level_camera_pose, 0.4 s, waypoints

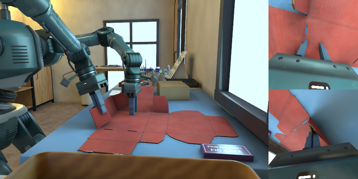R -115 194 698, 35 93 -7, -74 32 59, 3. L -6 235 833, 0 100 0, -22 0 -98, 39. Base. Camera 250, 0 17 99, 100 1 0
R471548424535593493426532559003 L498559458500600500478500402039 B500500500

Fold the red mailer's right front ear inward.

R475547418536593492473518594024 L498562458499600501478501402040
